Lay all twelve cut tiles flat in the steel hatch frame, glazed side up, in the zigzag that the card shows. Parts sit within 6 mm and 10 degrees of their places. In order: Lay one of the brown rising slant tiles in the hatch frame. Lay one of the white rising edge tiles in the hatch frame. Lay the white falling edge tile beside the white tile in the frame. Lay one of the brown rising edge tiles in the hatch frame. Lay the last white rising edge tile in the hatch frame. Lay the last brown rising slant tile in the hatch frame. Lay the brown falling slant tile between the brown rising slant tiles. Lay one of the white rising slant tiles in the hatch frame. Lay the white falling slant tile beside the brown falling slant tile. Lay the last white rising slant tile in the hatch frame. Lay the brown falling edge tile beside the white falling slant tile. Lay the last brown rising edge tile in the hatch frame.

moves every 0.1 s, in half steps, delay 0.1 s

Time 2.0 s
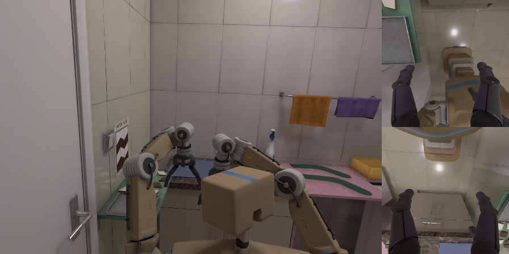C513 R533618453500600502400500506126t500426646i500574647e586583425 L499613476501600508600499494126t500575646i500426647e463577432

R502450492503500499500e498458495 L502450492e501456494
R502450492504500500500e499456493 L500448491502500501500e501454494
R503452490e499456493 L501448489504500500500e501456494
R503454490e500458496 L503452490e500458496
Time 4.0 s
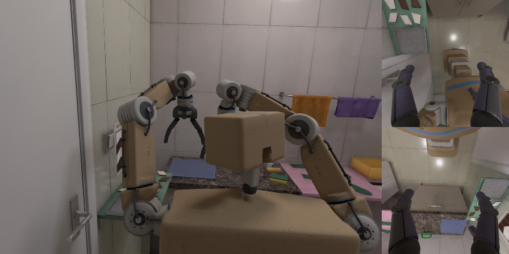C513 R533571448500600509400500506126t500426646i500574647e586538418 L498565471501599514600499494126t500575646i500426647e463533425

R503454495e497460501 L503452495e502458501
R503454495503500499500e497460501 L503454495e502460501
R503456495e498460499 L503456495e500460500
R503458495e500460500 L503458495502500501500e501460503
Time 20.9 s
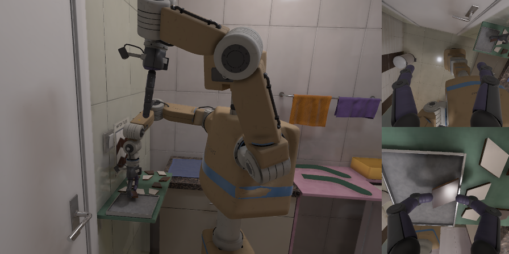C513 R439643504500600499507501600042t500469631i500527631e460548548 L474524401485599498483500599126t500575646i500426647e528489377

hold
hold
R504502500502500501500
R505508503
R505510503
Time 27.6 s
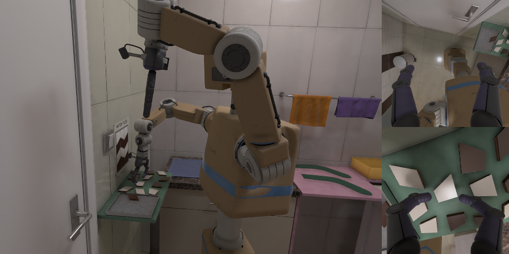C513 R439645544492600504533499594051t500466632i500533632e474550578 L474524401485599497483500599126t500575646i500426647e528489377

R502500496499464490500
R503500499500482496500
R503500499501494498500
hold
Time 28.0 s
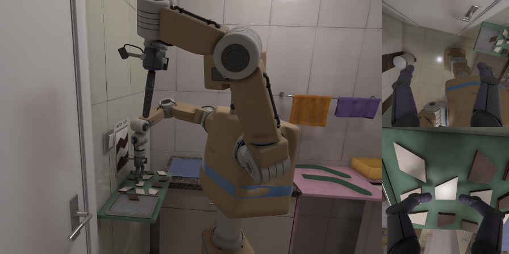C513 R438646544500600500506500600051t500466632i500533632e473549576 L474524401485599497483500599126t500575646i500426647e528489377

R503498499500500500500
hold
hold
R505506498500498500500
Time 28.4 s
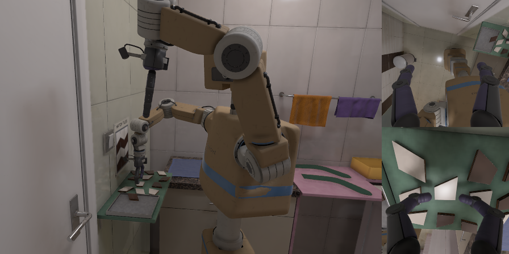C513 R438646544500600500505500600051t500466632i500533632e473550576 L474524401485599497483500599126t500575646i500426647e528489377

R505514498
R503518499
R503516499t500506498i500495498
R504510497
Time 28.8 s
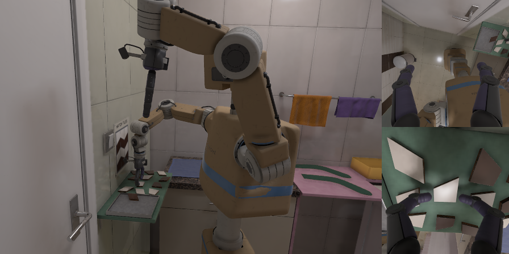C513 R439649544500600500504500600051t500466632i500533632e472551576 L474524401485599497483500599126t500575646i500426647e528489377

R504504497
Rt500504500i500495500
Rt500504499i500497499
Rt500506498i500494498
Rt500506498
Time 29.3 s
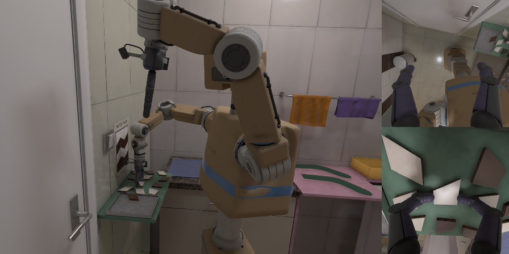C513 R439651544500600500504500600042t500471631i500530631e472552575 L474524401485599497483500599126t500575646i500426647e528489377

R503498499
R503490499t500506498i500492498
R503480499e499486497
R503470499e502480501
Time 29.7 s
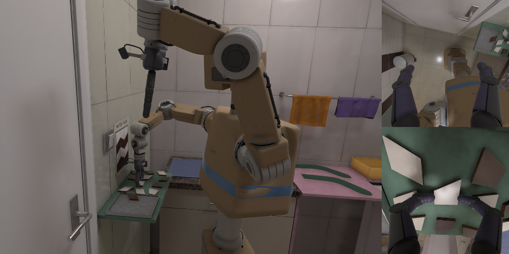C513 R439650544500600500504500600041t500472631i500531631e472552575 L474524401485599497483500599126t500575646i500426647e528489377

R503466495500504500500
R501468485500518500500
R497474471500538500500
R493484453500564500500
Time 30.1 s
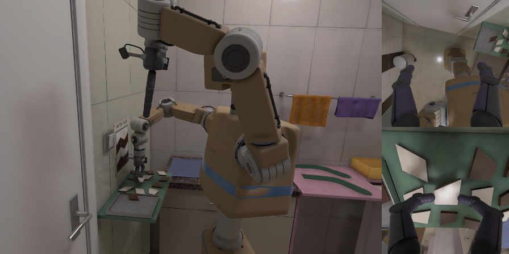C513 R438644542500600500514500599041t500473631i500531631e473548576 L474524401485599497483500599126t500575646i500426647e528489377

R490494438500588500500
R486496424500604500500
R486496420500612500500
R488498421500614500500e468502433
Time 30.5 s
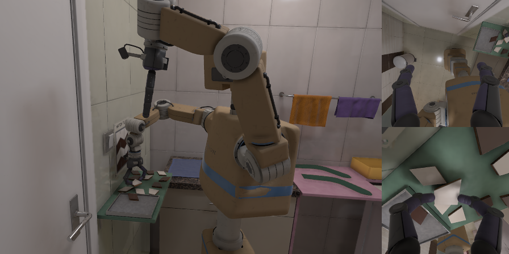C513 R435643527500600500579500562041t500473631i500531631e465551564 L474524401485599497483500599126t500575646i500426647e528489377

R490498422500614500500e471498428
R488496421499616502500e475498423
R489496419499616502500e479506425
R486496420500614500500e482502420
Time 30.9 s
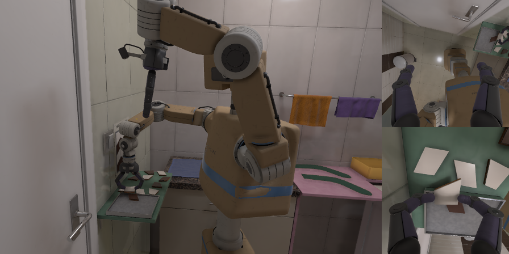C513 R432643510500600500598500481041t500473631i500531631e460551549 L474524401485599497483500599126t500575646i500426647e528489377

R487496423500614500500e486504420
R487496423500614500500e492504414
R487496423499614502500e498508415
R489498428499608502500e502510420
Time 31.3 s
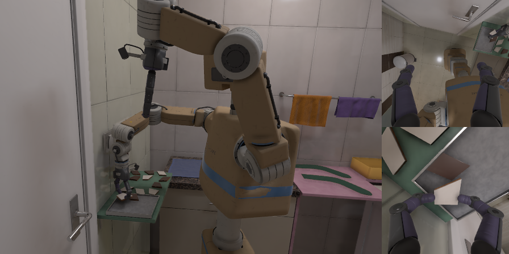C513 R428643493500600500551500414041t500473631i500531631e458551532 L474524401485599497483500599126t500575646i500426647e528489377

R492500434500598500500e504516420
R492498448499576502500e508510434
R496498469499550502500e507506454 Le491504500
R499498486499526502500
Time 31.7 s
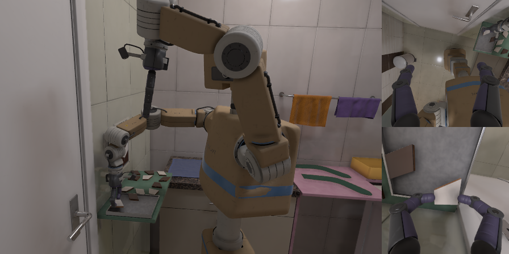C513 R426643482500600500501500400041t500473631i500531631e459553521 L474524401485599498483500599126t500575646i500426647e528489377

R502500496
hold
R504498505500500500500
hold
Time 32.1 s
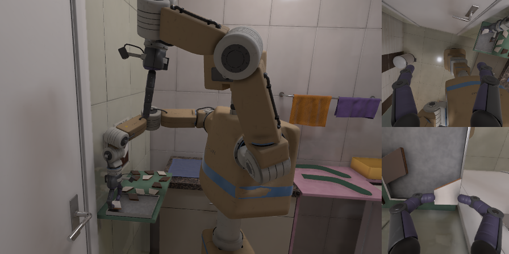C513 R425643481500600500494500400041t500473631i500531631e459553518 L474524401485599498483500599126t500575646i500426647e528489377

hold
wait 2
R504498505
hold
hold
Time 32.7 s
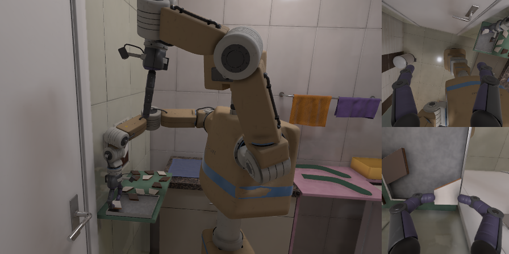C513 R426643481500600500493500400041t500473631i500531631e459553519 L474524401485599498483500599126t500575646i500426647e528489377

hold
R503502504500502500500
R502506505
R503510504498502499500
R502508501
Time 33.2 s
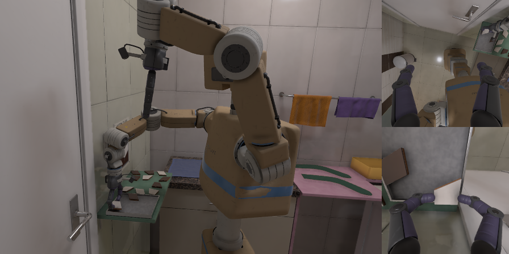C513 R425644481500600500493500400041t500473631i500531631e459554519 L474524401485599498483500599126t500575646i500426647e528489377

R500506500
R498504499t500504499i500494498
R501502498t500501499i500498499
R503500499t500499500i500501500
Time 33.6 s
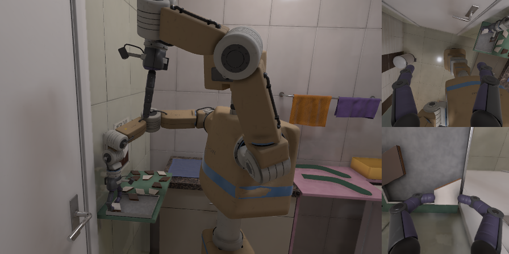C513 R425647481501600500492500400041t500472631i500531631e459556517 L474524401485599498483500599126t500575646i500426647e528489377

Rt500497500i500503502
hold
Rt500497500i500501500
Ri500499498
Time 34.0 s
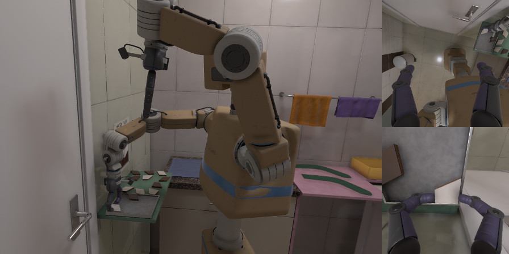C513 R425647481501600500492500400046t500470631i500533633e459556517 L474524401485599498483500599126t500575646i500426647e528489377

hold
R504494502t500499500
R504488505t500497502i500502502
R506484510
R507484520502498501500
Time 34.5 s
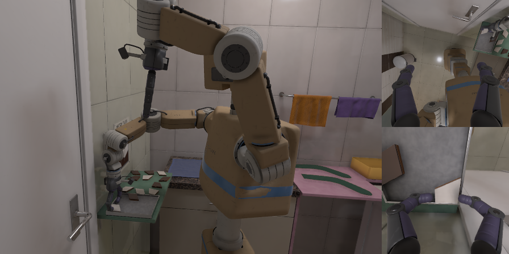C513 R425646481500600500492500400048t500468631i500532631e459555518 L474524401485599498483500599126t500575646i500426647e528489377

R515488549502496501500
R522494578499494502500
R527498605499494502500
R530498625499492502500
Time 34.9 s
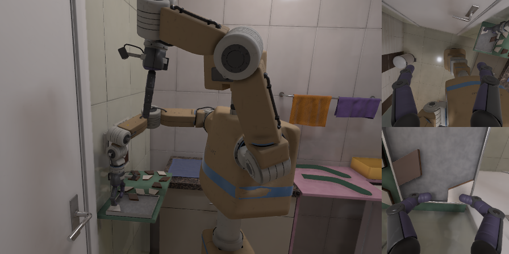C513 R428644493499600500495500400051t500466632i500534633e458553537 L474524400485599498483500599126t500575646i500426647e528489377

R532496631499492502500e521486622
R534498632502490501500
R533498629502490501500
R532498631502492501500
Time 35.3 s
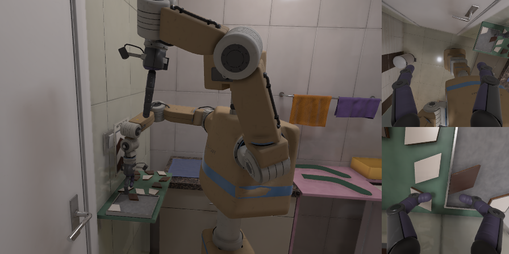C513 R433644517497600500501500400051t500466632i500534633e462551557 L474524401485599498483500599126t500575646i500426647e528489377

R534496632501492503500
R533496629501490503500
R530498625502490501500
R527502610502492501500e563502564
